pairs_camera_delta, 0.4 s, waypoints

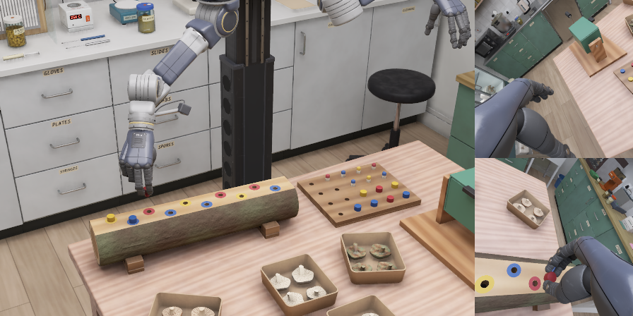R -216 70 1608, 1 86 51, -8 51 -86, 11, tips 15 33 125, 24 59 125, 6 60 125, -10 42 58, -22 41 53. L 585 -345 1919, 1 86 51, -47 -45 76, 96, tips 15 12 123, 21 -106 124, 4 -106 125, -13 -107 122, -28 -104 102. Base. Camera 1915, -1 -86 -51

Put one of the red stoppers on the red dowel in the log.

R: position x=-1 y=+2 z=+1 rotation rx=-0.1 ry=-0.9 rz=+0.2 grip=-11 thumb thumb_x=+0 thumb_y=+6 thumb_z=-2 index index_x=+0 index_y=-3 index_z=-1 middle middle_x=+0 middle_y=-5 middle_z=-2 ring ring_x=+0 ring_y=+0 ring_z=+0 little little_x=+0 little_y=+0 little_z=+0 | L: position x=+0 y=+0 z=+1 rotation rx=-0.1 ry=+0.0 rz=+0.0 | base forward=+0 left=+1 turn_left=+0.0
